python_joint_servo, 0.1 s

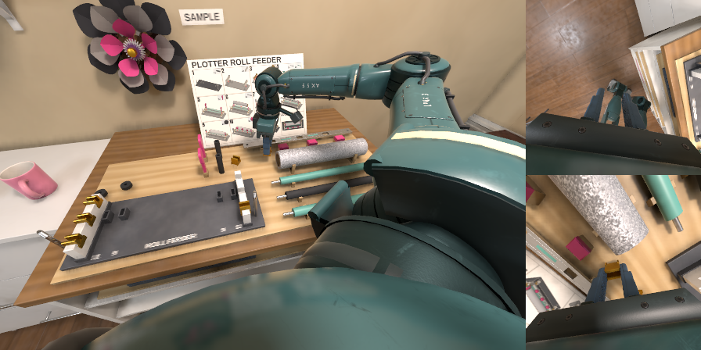R joints 107 74 -115 98 -86 81 -10, 435 -428 912, 1 0 -100, -54 84 0, 24. L joints 103 79 -79 124 -74 108 68, 331 330 1051, 0 0 -100, 34 -94 0, 32. Torso joints 364. Base. Head -45 45. Camera 87 -58 1295, 50 -50 -71, -71 -71 0
right.servo_j([1.876, 1.291, -2.002, 1.703, -1.509, 1.415, -0.179])
right.gripper.move(0.024)
left.servo_j([1.793, 1.374, -1.373, 2.167, -1.293, 1.884, 1.192])
left.gripper.move(0.032)
torso.move(0.364)
base.move(0.000, 0.000, 0.000)
head.move(-0.785, 0.787)

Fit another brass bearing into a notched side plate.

right.servo_j([1.933, 1.301, -1.957, 1.848, -1.496, 1.503, 0.193])
right.gripper.move(0.000)
head.move(-0.783, 0.787)
